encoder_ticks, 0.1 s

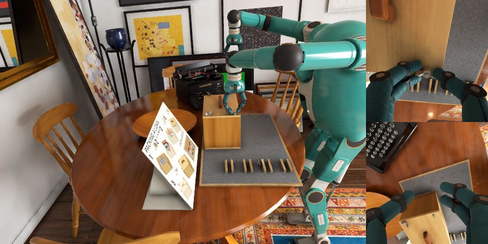R joints 82 75 -51 105 99 -103 -115, 440 -291 337, 0 -1 -100, -96 27 0, 40, tips 0 -29 145, 12 28 146, -12 28 147. L joints 97 51 -86 97 -84 78 -113, 473 120 211, 0 0 -100, -100 -4 0, 16, tips 0 18 146, 12 -16 147, -12 -16 147. Torso joints 480. Base. Camera 567 1273 736, 12 -89 -44, -99 -8 -9
2977,2903,1466,3237,3173,870,744,40,0,-29,145,12,28,146,-12,28,147,3153,2629,1074,3149,1097,2936,767,16,0,18,146,12,-16,147,-12,-16,147,480,0,0,2048

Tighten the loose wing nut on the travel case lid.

2977,2903,1467,3237,3173,870,745,40,0,-29,145,12,28,146,-12,28,147,3154,2629,1073,3149,1098,2936,801,22,0,23,146,12,-21,147,-12,-20,146,480,0,0,2048
